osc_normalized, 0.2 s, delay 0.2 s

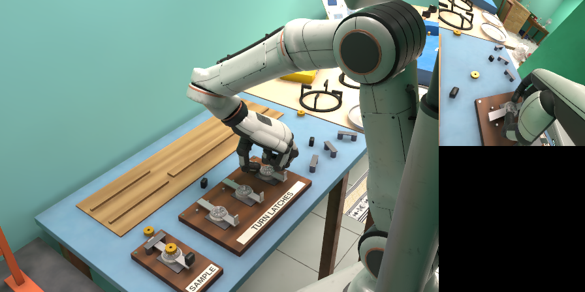R 474 17 32, 0 0 -100, -37 -93 0, 17, tips 24 40 155, 25 91 157, 9 64 89, -14 60 80, -31 59 72. Base. Camera -288 490 736, 75 -34 -57, -44 -90 -4

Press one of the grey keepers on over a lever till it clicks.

[0.003, -0.031, 0.201, 0.003, 0.005, -0.121, 0.61, -0.003, -0.011, 0.000, -0.003, 0.018, 0.000, 0.000, -0.012, 0.047, 0.001, -0.001, 0.041, 0.000, -0.012, 0.035, 0.000, 0.000, 0.000]
